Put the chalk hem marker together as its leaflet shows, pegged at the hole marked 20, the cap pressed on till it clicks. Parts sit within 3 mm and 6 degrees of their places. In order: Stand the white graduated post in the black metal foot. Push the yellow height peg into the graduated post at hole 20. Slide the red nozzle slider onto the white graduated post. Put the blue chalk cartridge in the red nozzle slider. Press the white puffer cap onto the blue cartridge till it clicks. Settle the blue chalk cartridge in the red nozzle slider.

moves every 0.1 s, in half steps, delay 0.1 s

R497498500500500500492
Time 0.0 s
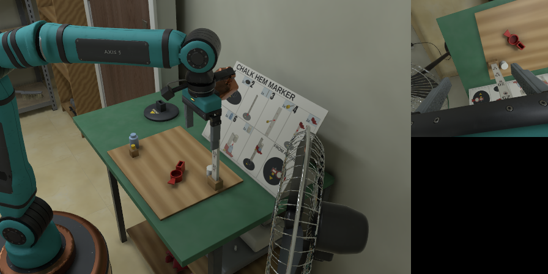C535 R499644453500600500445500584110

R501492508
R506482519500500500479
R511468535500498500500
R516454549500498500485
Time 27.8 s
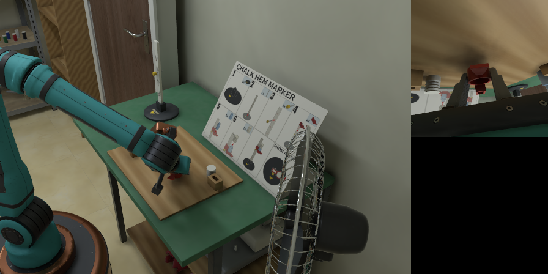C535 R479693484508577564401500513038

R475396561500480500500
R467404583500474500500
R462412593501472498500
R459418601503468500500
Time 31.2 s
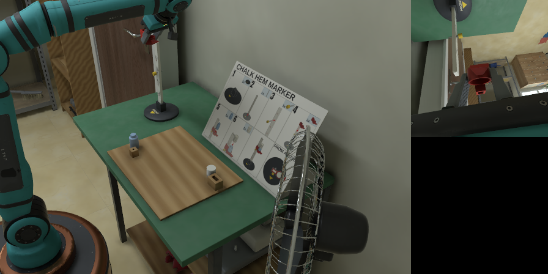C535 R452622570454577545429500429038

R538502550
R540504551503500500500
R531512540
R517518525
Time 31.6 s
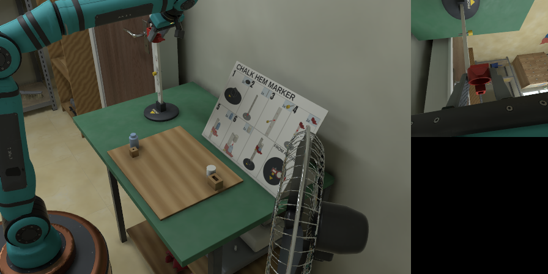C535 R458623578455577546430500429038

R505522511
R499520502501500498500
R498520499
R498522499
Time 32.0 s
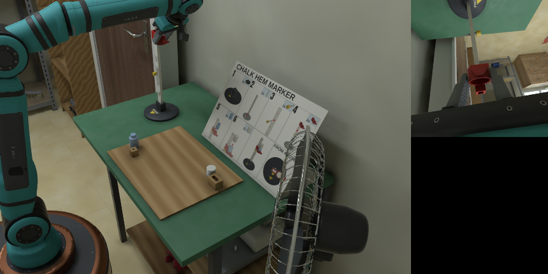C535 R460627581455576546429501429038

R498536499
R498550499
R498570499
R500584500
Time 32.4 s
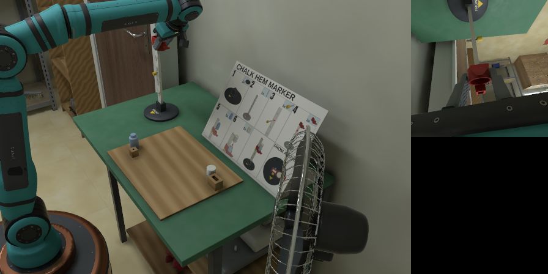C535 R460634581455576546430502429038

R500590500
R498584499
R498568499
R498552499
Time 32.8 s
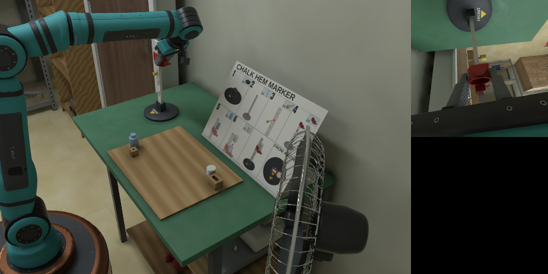C535 R460650581455576547429501429038

R498536499
R498524499
hold
R498502499
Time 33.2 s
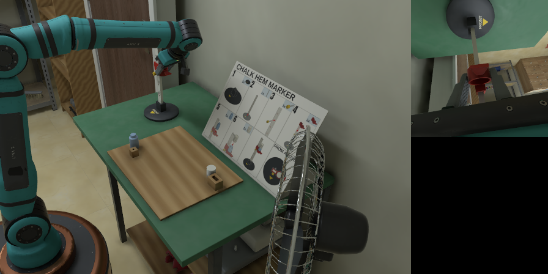C535 R460657581455576546429501429038

hold
hold
R498498499
R498498499500500500520
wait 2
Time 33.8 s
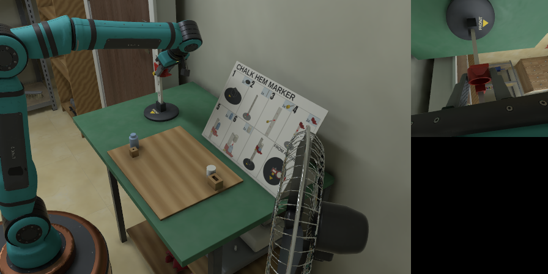C535 R460657581455576546429501429038

hold
hold
hold
hold
hold
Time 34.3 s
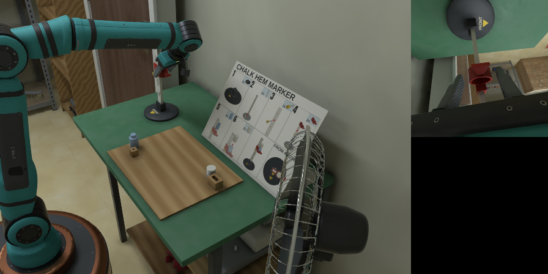C535 R460657581455576546429501429058

R502494494
R509482484
R517470466498502499500
R522464439495502496500
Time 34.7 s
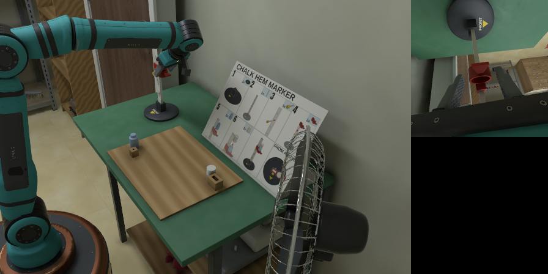C535 R462655578455576546429501429058

R512474415492506494500
R486502401489508492500
R460530395485510489500
R444550397484512488500
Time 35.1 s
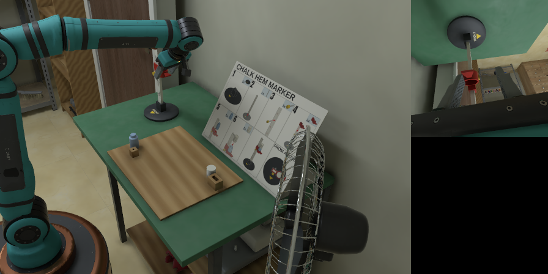C535 R461654562461581544426501432058

R438558398482512487500
R436560401482512487500
R436558401481512486500
R436558401482512487500
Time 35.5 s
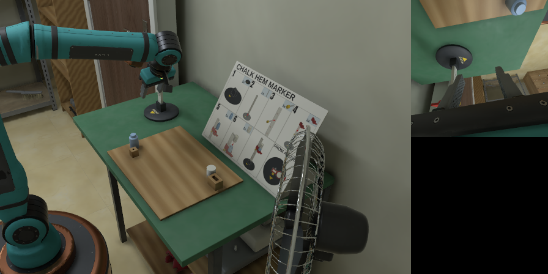C535 R450665544470588538421500438058

R439560404482512487500
R444562410484510488500
R454562427485508489500
R468562449490506493500
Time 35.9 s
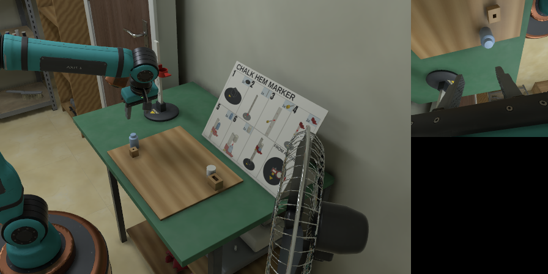C535 R441677528479593531417501444058

R481556472
R492544487496502499500
R496528495
hold
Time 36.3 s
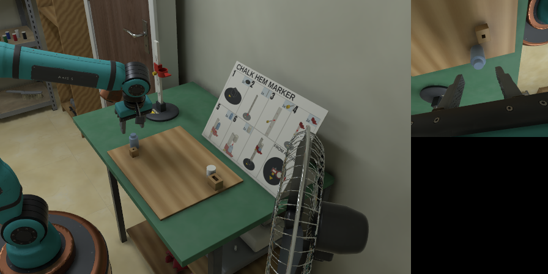C535 R438685524481594529416500445058

hold
hold
R500514500
R500530500
R499544502
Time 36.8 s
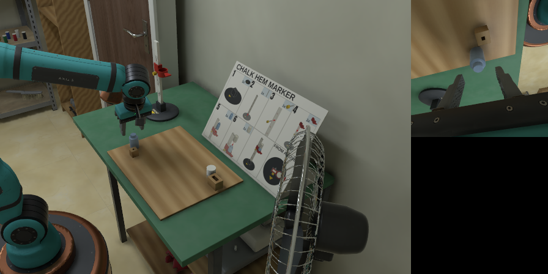C535 R438687524481594528416500445058

R499544502
R497538500
R498526499
R498514499
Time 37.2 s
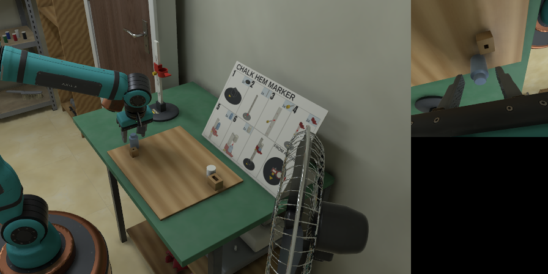C535 R438695525481594528416500445058

hold
hold
R498496499501500498460
R498496499501500498460
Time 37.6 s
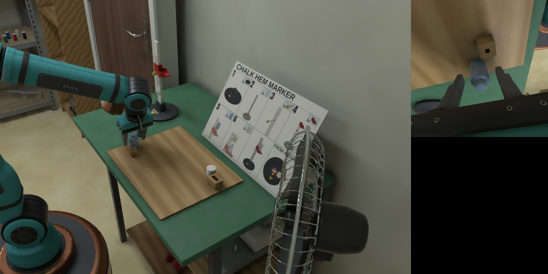C535 R438696525481594528416500445056

R498498499500500500460
R498498499500500500490
R498498499500500500490
R497498500500500500490
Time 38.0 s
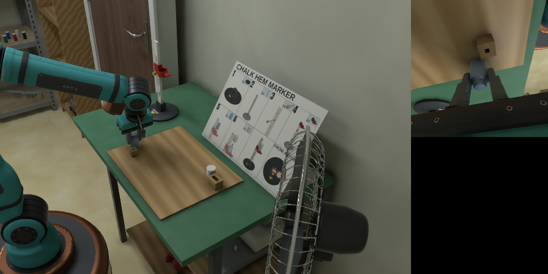C535 R438696524481594529416500445030

hold
hold
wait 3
R500480500
R502458501
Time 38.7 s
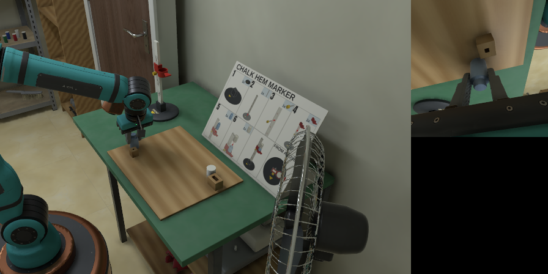C535 R438696525481594529416500445030

R506430509
R510412520
R522402538
R532400555502498501500
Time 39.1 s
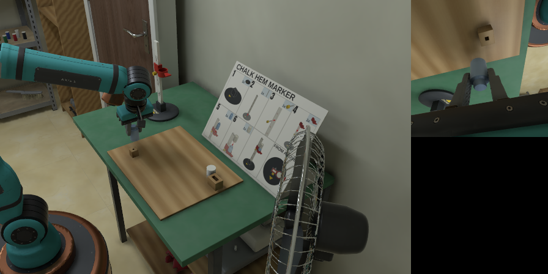C535 R440684527482594528416500445030

R542406572
R547412581
R549418585503498500500
R549420585
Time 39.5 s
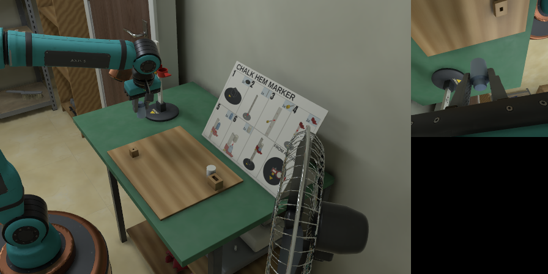C535 R447667540481594528417500444030

R551420586503498500500
R551420586502498501500
R550420588503498502500
R548420587
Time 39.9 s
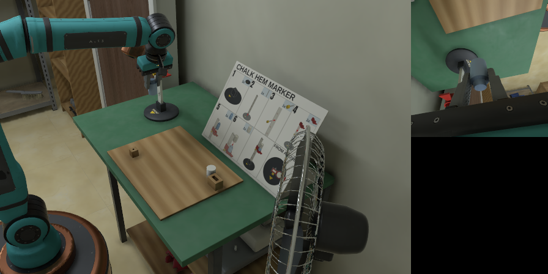C535 R457653555480594529418500443030

R541428587503498500500
R531442584503498500500
R510470574
R493492564
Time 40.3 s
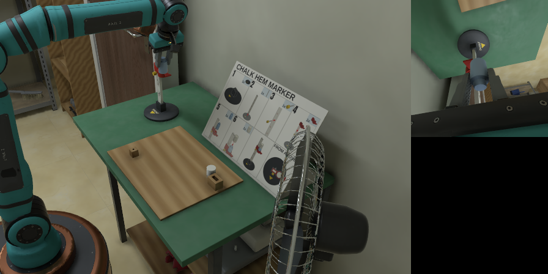C535 R464641571479593529418500443030

R484506545
R483506530
R491506513
hold
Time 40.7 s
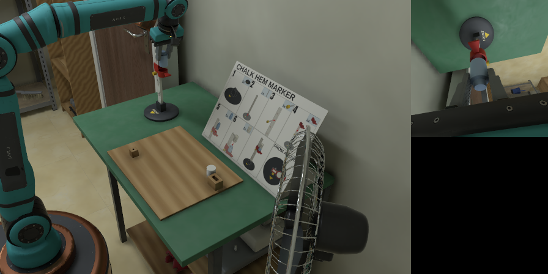C535 R462642579479593530418500442030

hold
hold
hold
R497500500
R496504502
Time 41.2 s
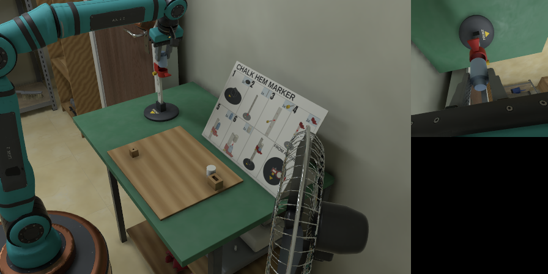C535 R461643579479593530418500442030

R496508502
R497508500
R496508499500502500500
R496508499
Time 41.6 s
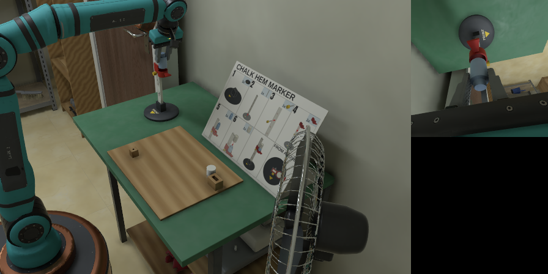C535 R461645580479593530418500443030

R496510499
R497510500
R497510500
R498510499
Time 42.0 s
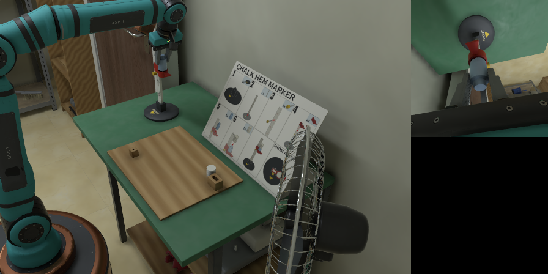C535 R461647580479593530418500443030

R498512499
R498512499
R498512499
R498510499
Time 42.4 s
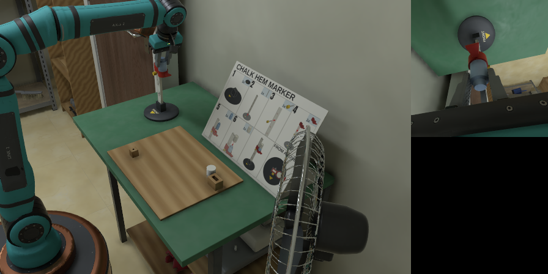C535 R461650580479593530418500443030

R498510499
R498510499
R498508499
hold
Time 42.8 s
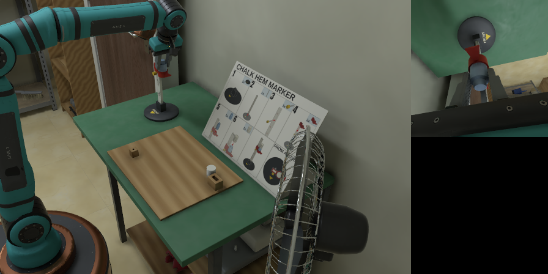C535 R461652580479593530418500443030

hold
R497500500500500500520
hold
hold
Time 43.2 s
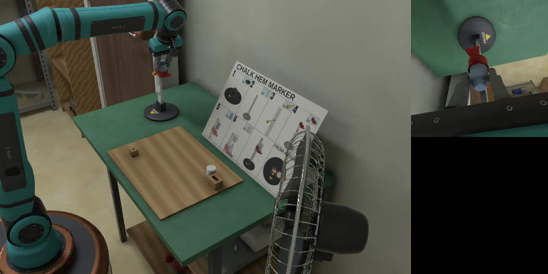C535 R461652580479593530418500443050

hold
R502494494
R511484481
R523476462
R536472437
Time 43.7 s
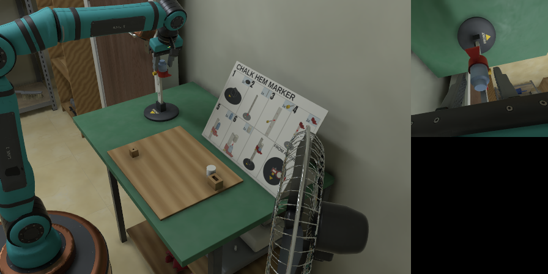C535 R462651579479593530418500443050

R545478414498502499500
R552496397498506499500
R552518387497508498500
R552536384495508496500
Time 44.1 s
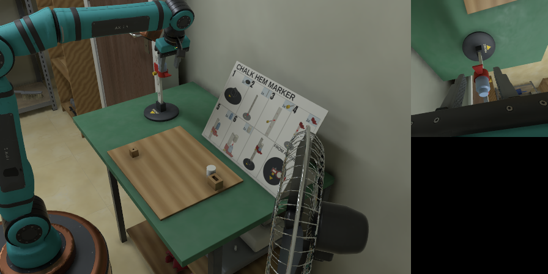C535 R470648563480593530417500445050

R549544385495506496500
R549548385494506498500
R549548385494508498500
R550548383494508498500
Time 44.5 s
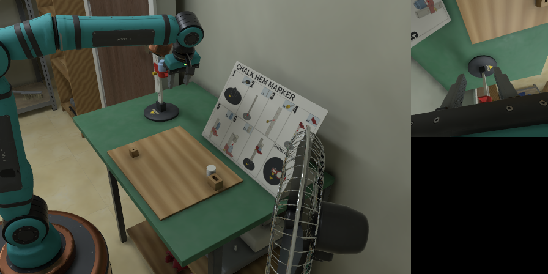C535 R480656543483594529414500448050

R548546382495508496503
R548548382495508496500
R549548385494508498500
R549548385494508498500
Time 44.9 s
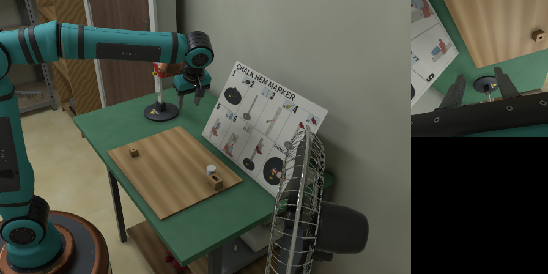C535 R489665522485595528412500453053

R551548386492508497500
R549548385494508495500
R547548388494508498500
R543552396494508498500
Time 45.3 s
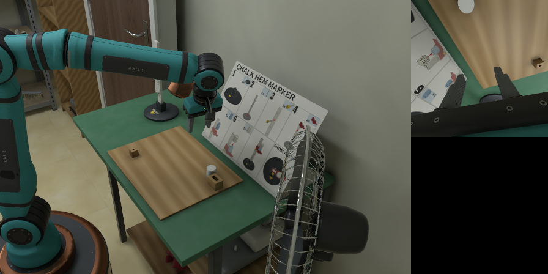C535 R499674502488596526410500457053

R539554409
R525558434495504496500
R514556461497502498500
R505546484
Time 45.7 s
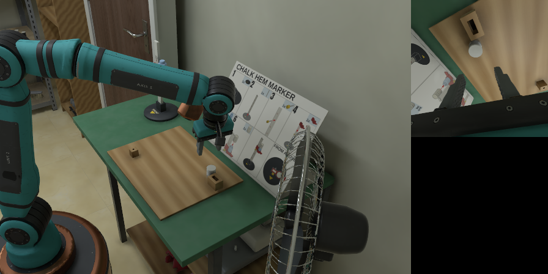C535 R505684487489596524408500460053

R501532496
hold
hold
hold
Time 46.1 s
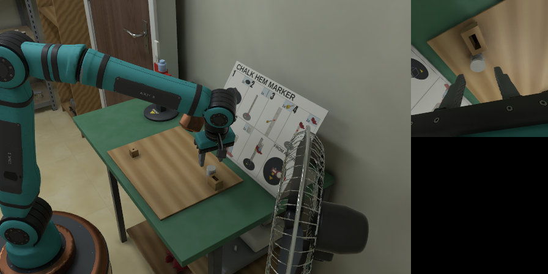C535 R506690486490597524408500460053

hold
hold
hold
R499498502
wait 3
R497510500
R497526500
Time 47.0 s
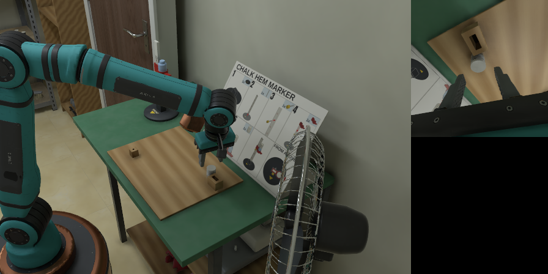C535 R506690486490597524408500460053

R498538499
R498540499
R498532499
R498522499
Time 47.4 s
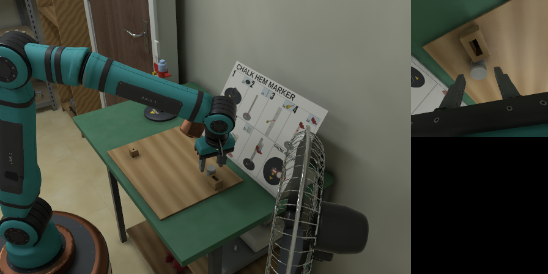C535 R506697485490597524408500460053

R497510500
hold
hold
R499498502500502500460
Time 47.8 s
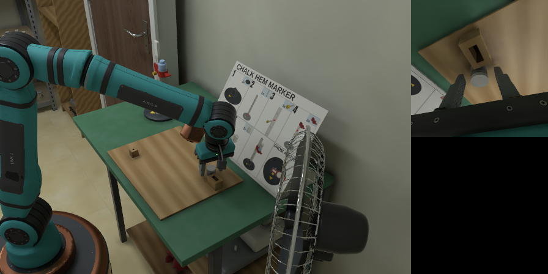C535 R506699485490597524408500460053

R499498502500502500460
R498498499500500500462
hold
hold
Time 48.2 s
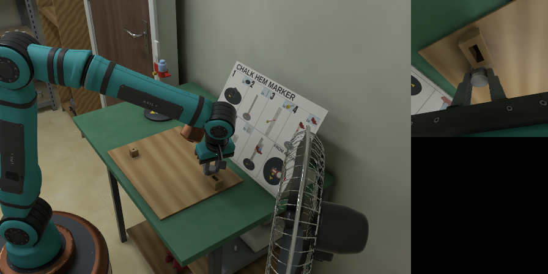C535 R506699485490597524408500461027

hold
R498478503
R496456505
R491426516
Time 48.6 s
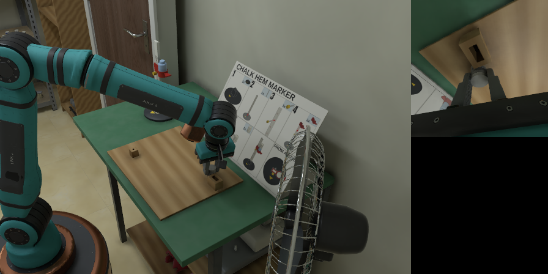C535 R506696486490597524408500461027

R484408528500498500500
R474402553500496500500
R465408576500494500500
R458418593502494501500
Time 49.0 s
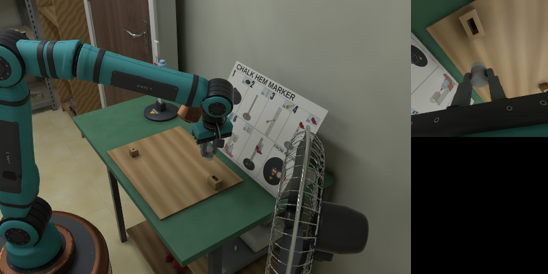C535 R502680494489597523409500459027

R452426601502494501500
R451430605503494500500
R450432607503492500500
R450432607503492500500
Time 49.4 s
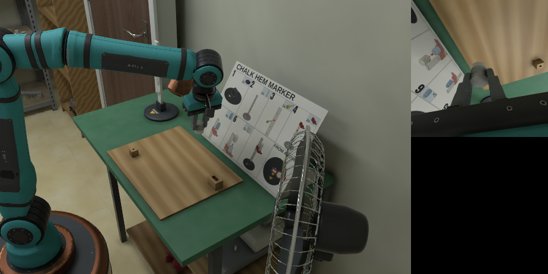C535 R494668512489597523411500455027

R450434607503492502500
R450434607503494502500
R450434607502494501500
R451432608503494500500
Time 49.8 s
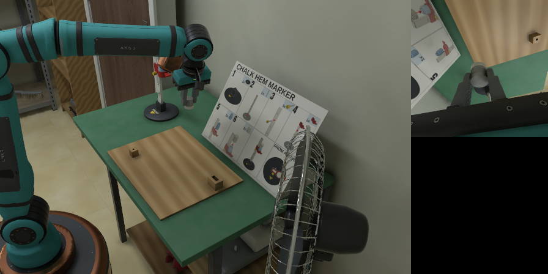C535 R485656531487596523412500452027

R450432607503492500500
R451432605503492500500
R451434605502492501500
R450434607502492501500
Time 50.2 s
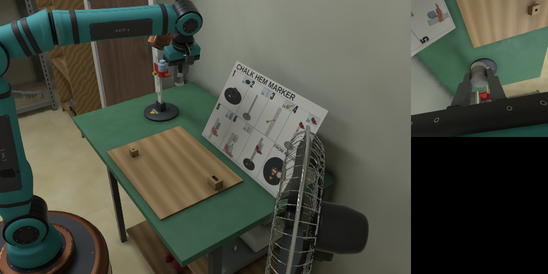C535 R477644550486596523415500448027

R451436608503494502500
R450444602503494502500
R452458596
R455480583502496501500
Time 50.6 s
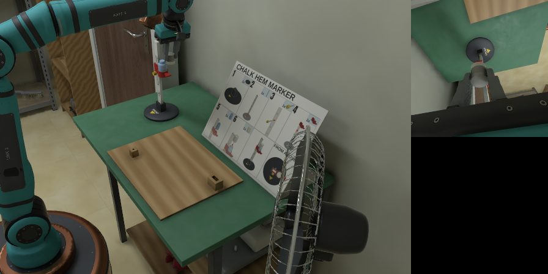C535 R468634568484596523417500444027

R461498568
R470510548
R480510530
R489506515
